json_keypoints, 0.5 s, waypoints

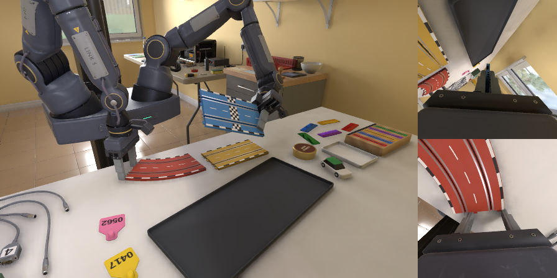R 336 -86 793, 0 0 -100, 66 -75 0, 62. L 546 246 909, 51 -78 -36, 71 14 69, 8. Camera 995 -274 1202, -72 54 -44, 61 80 -1
{"right": {"points": [336.6, -85.8, 912.5, 308.8, -55.5, 792.5, 363.3, -117.0, 792.5]}, "left": {"points": [485.6, 339.8, 952.5, 556.2, 247.7, 918.9, 536.5, 243.9, 899.7]}}

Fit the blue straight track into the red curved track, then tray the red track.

{"right": {"points": [420.1, -19.1, 1081.7, 352.0, -27.9, 976.6, 399.6, -83.7, 976.0]}, "left": {"points": [485.5, 339.6, 952.8, 553.3, 246.9, 916.7, 539.2, 244.1, 902.8]}}
